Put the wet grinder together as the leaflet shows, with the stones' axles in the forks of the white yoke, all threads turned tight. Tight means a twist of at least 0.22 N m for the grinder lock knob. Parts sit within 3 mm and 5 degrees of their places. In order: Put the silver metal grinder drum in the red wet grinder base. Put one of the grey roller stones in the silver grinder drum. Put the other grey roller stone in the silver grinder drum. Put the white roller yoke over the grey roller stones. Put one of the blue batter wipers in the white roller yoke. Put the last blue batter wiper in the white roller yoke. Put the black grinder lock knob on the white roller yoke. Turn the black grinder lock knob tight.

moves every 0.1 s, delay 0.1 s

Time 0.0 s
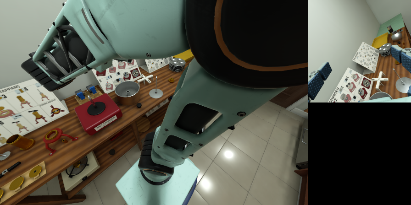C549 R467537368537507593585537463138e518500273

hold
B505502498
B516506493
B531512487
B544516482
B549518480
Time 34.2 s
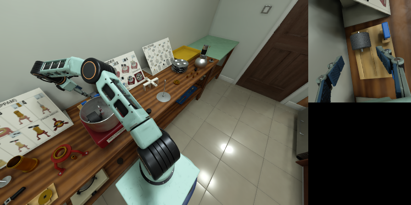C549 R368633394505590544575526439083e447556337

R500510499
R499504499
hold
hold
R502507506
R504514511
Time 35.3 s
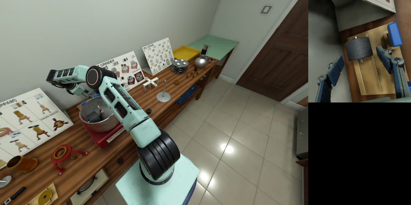C549 R370649402506590544574525437083e445568340

R501514507
R501508503
R500502501
hold
hold
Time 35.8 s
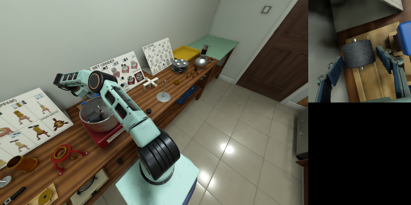C549 R370655405506590544574526438083e445570341

R500500500500500500474
hold
hold
hold
R500500500
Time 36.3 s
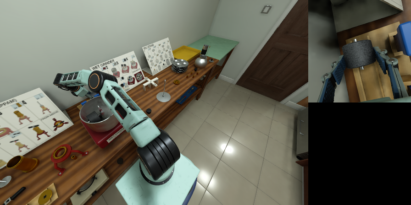C549 R370654405506590544574526438069e445570341

hold
R500498500
R500489500
R500476500
R500459500
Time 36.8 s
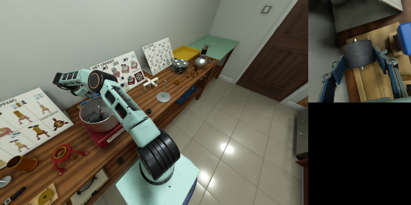C549 R371650405506590544574526438068e445568340

R501448500
R501442500
R502442498500501500500
R504443495
R508443491
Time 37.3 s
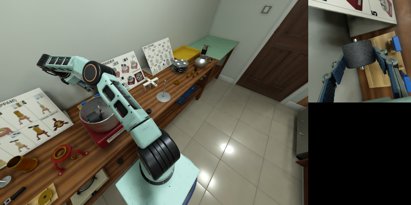C549 R372622404506590543573526437068e447556337

R515447486
R522452480501501500500e526463498
R528459474e535459497
R533467468
R537477464499501499500
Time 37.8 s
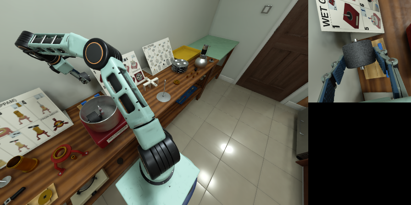C549 R383598392506589545573527437068e463535334

R540485462
R541492461499501499500
R542496460
R541498460499502499500e536471475
R541499460e534473471
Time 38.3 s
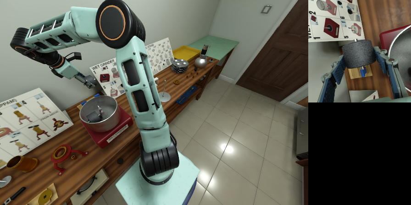C549 R405594372506589545572527436068e485515322

R541499460e532473462
R541500460e529473453
R539504462e523477448
R535508466e516481444
R524514478500501499500
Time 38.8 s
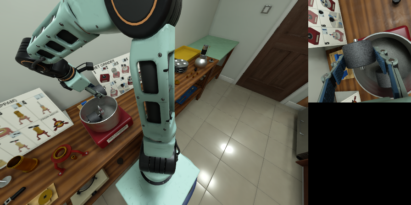C549 R426596352507589544572527435068e499502296

R511517489
R502513497
hold
hold
hold
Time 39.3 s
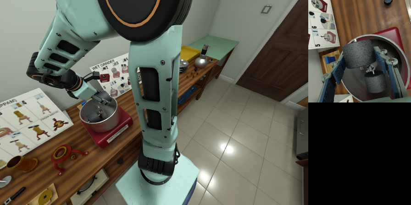C549 R428602349508589544571526435068e499501294

R502508501500501500500
R503518503500502500500
R502529503500502501500
R501535501
R501535499
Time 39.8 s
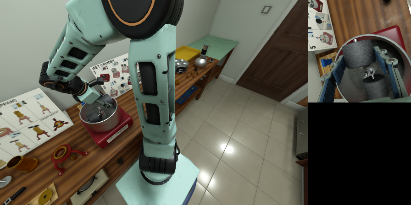C549 R429613350508590544569526433068e496504303

R500529499e491511526
R499520498e492509520
R499514498e493507512
R499507498e496503504
R500501499
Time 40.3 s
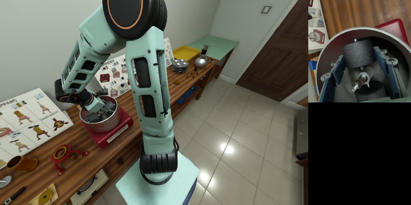C549 R429625350508590544569526433068e493508313

hold
hold
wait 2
R500501500
R500503500
R500503500
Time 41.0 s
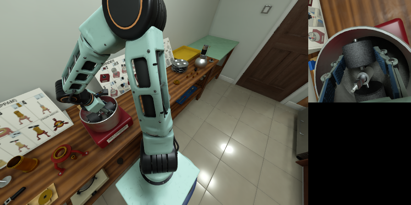C549 R429625350508590543569526433068e492509313

R501502500500500500514
hold
hold
R500501500
hold
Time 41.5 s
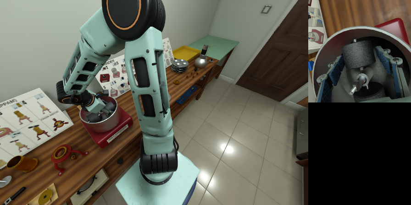C549 R429626350508590544569526433083e492509313

hold
hold
R501488498
R502474498
R505460497
R507453499500500500463
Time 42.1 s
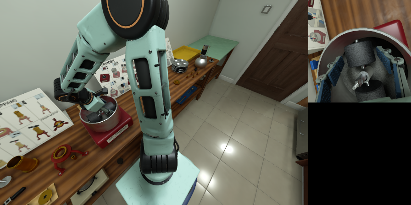C549 R430619349508590544570526433083e496504304

R513455507499497499500e508484434
R518465516498493498500e492489424
R523477529498489498500e486496441
R527487540499485498500e493500474
R530496546498483498500e503500503
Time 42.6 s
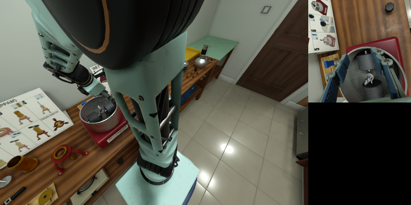C549 R439600358504590543578524442045e495499275

R532499548498483498500
R532499547499484498500
R531500546500484497500
R531500547500484497500
R531501546499484497500e528507538
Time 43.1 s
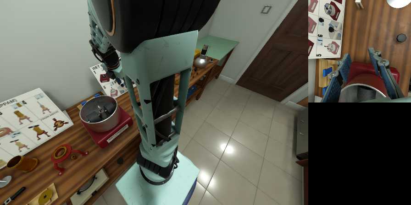C549 R456599383495592539593519467046e502500289

R531501546499483497500e539512544
R531501546500483497500e548518547
R530502546500482497500e553526548
R530503546501481497500e548531544
R529506544501481497500
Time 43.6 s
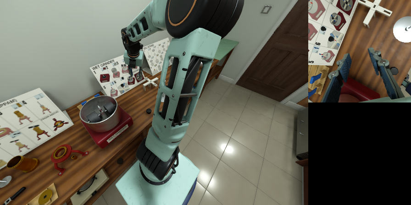C549 R473600408488593534599513499046e527512314

R526508540501482497500
R524510537501482497500
R522511535501481497500
R521514533502482497500
R521518533502484497500
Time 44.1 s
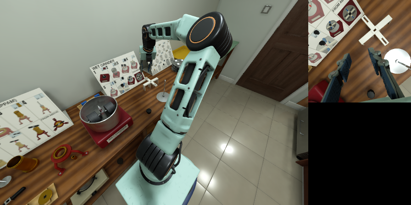C549 R486605429482594529594507534046e539529332

R522526533502484497500
R521534532502484497500
R517542525502484498500
R510544517503485498500
R505537508503489498500
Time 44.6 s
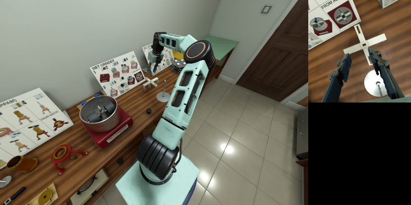C549 R497623444478594525580502560046e543549345

R501526503502495499500
R500515500
hold
R501500499500500500500
hold
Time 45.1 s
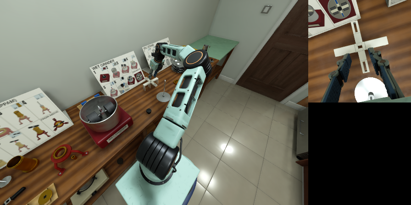C549 R498633446477594526575500566046e544553346

R500501500
R500509500
R501520500
R502530499500501500500
R502535499
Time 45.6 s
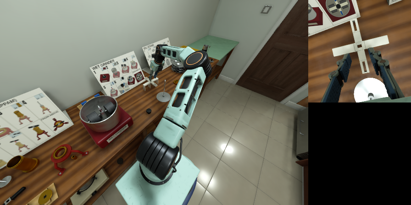C549 R498639445477594525575500566046e545556347

R501530500
R501523500
R500512500
R500504500
hold
